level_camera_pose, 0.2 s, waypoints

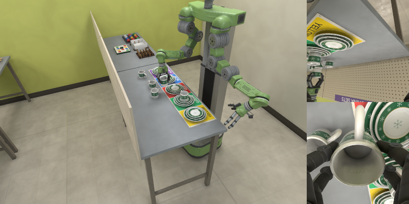R 29 954 1549, 6 100 -7, 98 -4 18, 53, tips 19 -35 146, 18 34 146, -18 33 146, -18 -34 146. L 445 945 1012, -62 74 26, -39 0 -92, 126, tips 19 101 127, 18 -102 129, -18 -102 128, -18 102 129. Base. Camera 1919, -4 61 79, 100 7 0
R507739637506600493598496518053t500500500i500500500m500500500r500500500 L611736503438574526461500408126t500500500i500500500m500500500r500500500 B500500500

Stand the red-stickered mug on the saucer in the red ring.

R519740642504600496595497530038t499515497i500476494m500478494r500523494 Li500500499m500500499r500501499
